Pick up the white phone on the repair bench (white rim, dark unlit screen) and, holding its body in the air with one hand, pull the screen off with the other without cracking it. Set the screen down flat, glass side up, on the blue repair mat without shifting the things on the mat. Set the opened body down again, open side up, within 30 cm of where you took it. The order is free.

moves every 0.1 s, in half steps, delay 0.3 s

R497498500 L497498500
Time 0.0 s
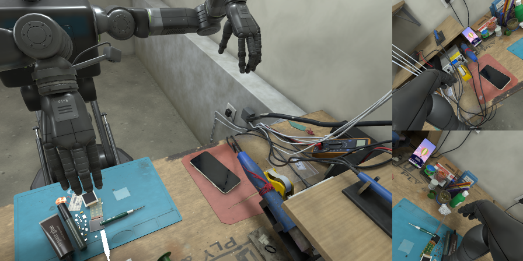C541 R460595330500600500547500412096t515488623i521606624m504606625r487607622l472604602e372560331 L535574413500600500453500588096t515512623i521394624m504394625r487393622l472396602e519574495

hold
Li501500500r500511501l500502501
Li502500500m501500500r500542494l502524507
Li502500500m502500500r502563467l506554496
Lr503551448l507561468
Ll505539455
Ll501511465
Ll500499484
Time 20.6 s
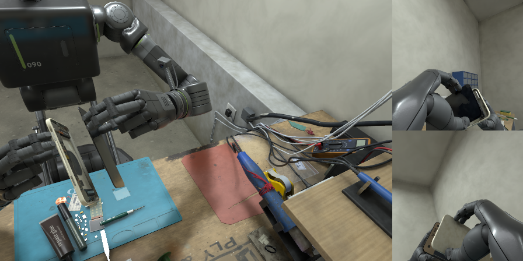C541 R451579325586469541503422437057t514512625i523581625m506585625r490543556l478541551e339623343 L469574335417535457499577563054t513487625i524419625m507416626r490457556l478459551e510617436

L513542545509514464500t503476495
L507542539509512464500i499510499e519470523
L502542535509512464500t503477496i499509499
L501542534507514463500m500512497
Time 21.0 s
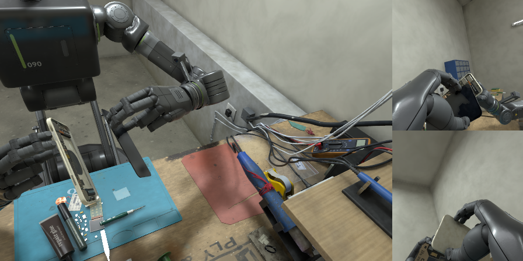C541 R451579325586469541503422437057t514512625i523581625m506585625r490543556l478541551e339623343 L475582345424555465522572566055t513487625i523419626m506416626r490457556l478459551e515612443

L498544531507514463500
L497544530509512464500
L495546528509512464500
L494546527509512464500
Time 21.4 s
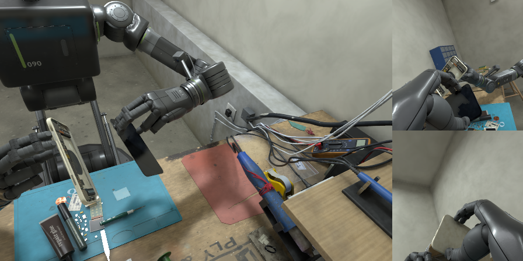C541 R451579325586469541503422437057t514512625i523581625m506585625r490543556l478541551e339623343 L477592353438574476545559567055t514487625i523419626m506416626r490457556l478459551e518607447

L495548526509512464500
L494550524509514464500t503478496
L492554523509514464500
L491558522509512464500
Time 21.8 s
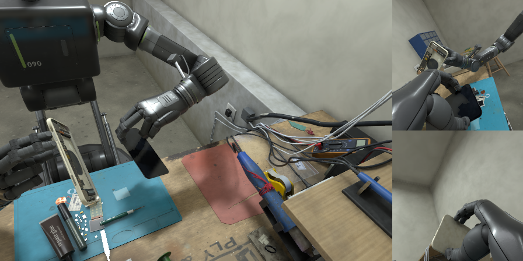C541 R451579325586469541503422437057t514512625i523581625m506585625r490543556l478541551e339623343 L477603359457589485563541565055t514487624i523419626m506416626r490457556l478459551e520603449

L489564520509512464500
L488568516507512466500e500500494
L488572513506512470500e498504493
L489564506504508479500
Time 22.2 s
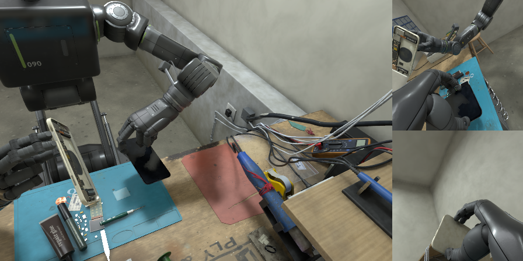C541 R451579325586469541503422437057t514512625i523581625m506585625r490543556l478541551e339623343 L477616364481598494577519561055t514487624i523418626m506416626r490457556l478459551e520602449

L490552502502504489500
L493538499
L496528499500500497500
L499514499
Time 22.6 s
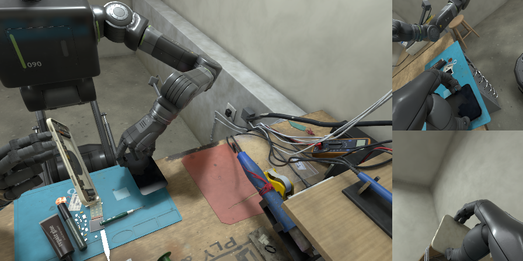C541 R451579325586469541503422437057t514512625i523581625m506585625r490543556l478541551e339623343 L476630366499600499583501556055t514487624i523418626m506416626r490457556l478459551e520603448

hold
hold
hold
L499498501
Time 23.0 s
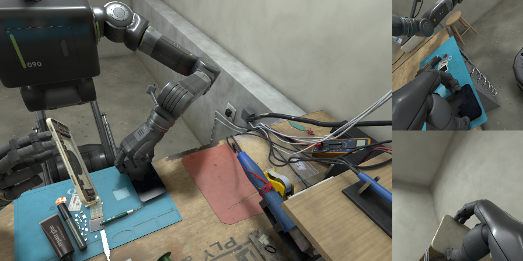C541 R451579325586469541503422437057t514512625i523581625m506585625r490543556l478541551e339623343 L475636366501600499583500555055t514487624i523418626m506416626r490457556l478459551e519605448

L500502500500502500500
L500506500499504499500
L500508500
L499506501497502500500
L499504501
L499502501
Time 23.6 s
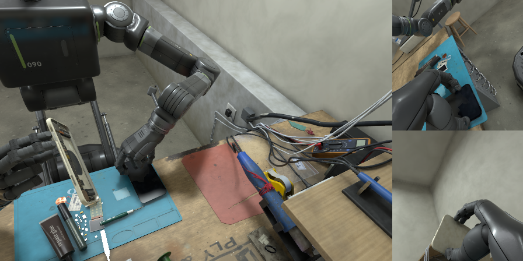C541 R451579325586469541503422437057t514512625i523581625m506585625r490543556l478541551e339623343 L475637365501600499584500554055t514487624i523418626m506416626r490457556l478459551e519606448

L499502501
L499502501
L499502501
L499502501
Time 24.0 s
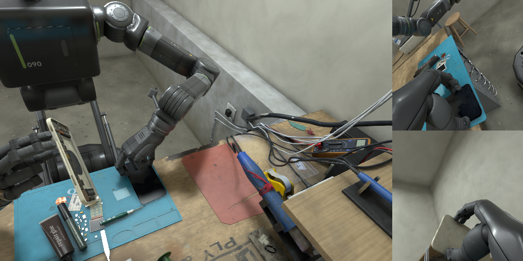C541 R451579325586469541503422437057t514512625i523581625m506585625r490543556l478541551e339623343 L475638365501600498584500554055t514487624i523418626m506416626r490457556l478459551e519606449

L499496501
hold
hold
hold
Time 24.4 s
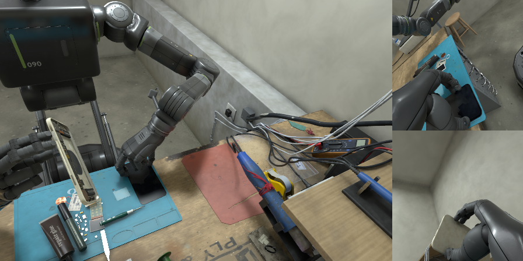C541 R451579325586469541503422437057t514512625i523581625m506585625r490543556l478541551e339623343 L475638365501600498584500554055t514487624i523418626m506416626r490457556l478459551e519607449

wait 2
L499498501t502481497i500508499m500511498r500500501l500500501
Lt502491499i500502500m500505499r500501502l501502502
Lt501503500i500496500m500499500r500501505l501502505
Lt501507500i500494500m500497500r500502505l501502507
Lt501508500i500494500
Lt500506500r500500502
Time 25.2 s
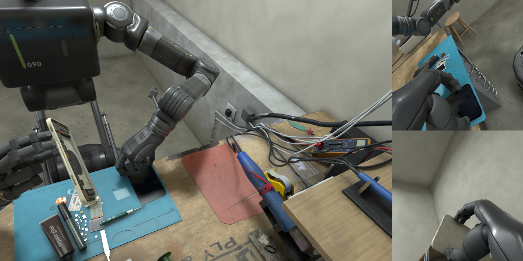C541 R451579325586469541503422437057t514512625i523581625m506585625r490543556l478541551e339623343 L476638365501600498584500554055t514487624i524418626m507415626r490457557l479460552e519606449

Lt500502500i500499500r500500502l500500502
hold
Lr500500502
Lr500500502
L499488501
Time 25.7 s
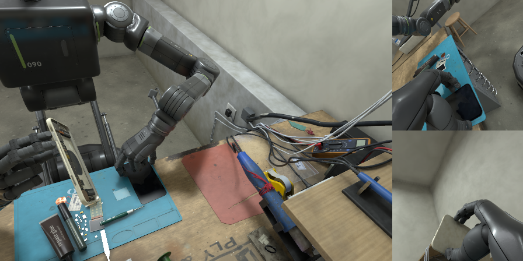C541 R451579325586469541503422437057t514512625i523581625m506585625r490543556l478541551e339623343 L476638365501600498584500554067t515494624i524412626m506413626r490459563l479461559e519606449

L499472501r500501501
L502454504500500503500r500501501
L503442506499498507500
L506432505498494514500
L509422505494492524500
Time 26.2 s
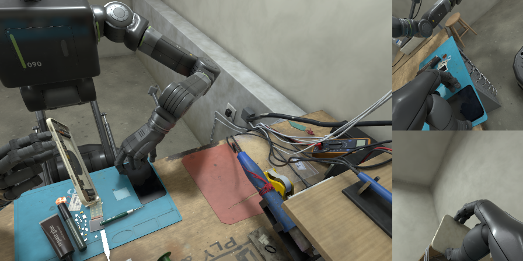C541 R451579325586469541503422437057t514512625i523581625m506585625r490543556l478541551e339623343 L476635366501600498585500553067t515494624i524412626m506413626r490459565l479461560e519606448

L511418500492490531500
L511422494493488534500
L507430487494488536500
L505436480493488537500
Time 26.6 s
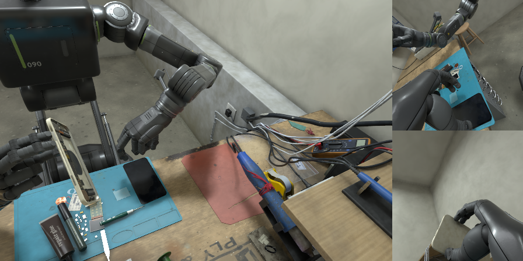C541 R451579325586469541503422437057t514512625i523581625m506585625r490543556l478541551e339623343 L477620366488599495581513557067t515494624i524412626m506413626r490460566l479461560e521602450

L504440476491488536500
L502442474491488536500
L499446472493488534500e495508490
L498450470493488534500
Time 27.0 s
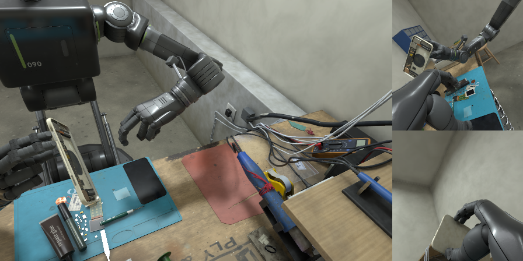C541 R451579325586469541503422437057t514512625i523581625m506585625r490543556l478541551e339623343 L478606363463592487570536562067t515494624i524412626m506413626r490460566l479461560e521602451

L498450468491488536500
L495452465491488536500
L493454463491488536500
L489456462493488534500
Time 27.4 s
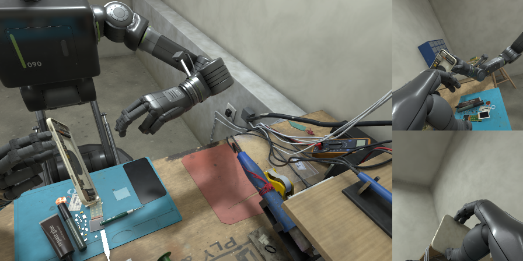C541 R451579325586469541503422437057t514512625i523581625m506585625r490543556l478541551e339623343 L477595356443579479552555565067t515494624i524412626m506413626r490460566l479461560e520604449

L485456458493488534500
L479456455491488536500
L470460450491488536500
L462466445493488534500e472528460
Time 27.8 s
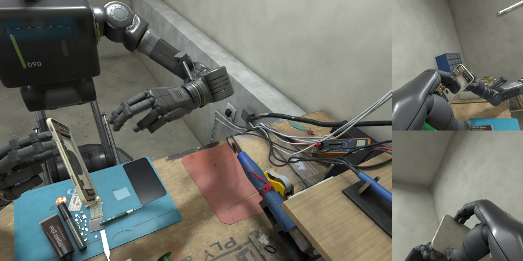C541 R451579325586469541503422437057t514512625i523581625m506585625r490543556l478541551e339623343 L476585348427561469531569565067t515494624i524412626m506413626r490460566l479461560e517609445

L456476448492490529500e472524463
L455488458494492521500e474522467
L459496470496494513500e477518475
L467502480
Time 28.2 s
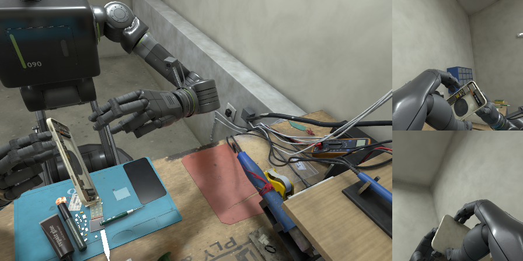C541 R451579325586469541503422437057t514512625i523581625m506585625r490543556l478541551e339623343 L469576336417539460507578563067t515494624i524412626m506413626r490460566l479461560e512615437

L477502489
hold
hold
hold
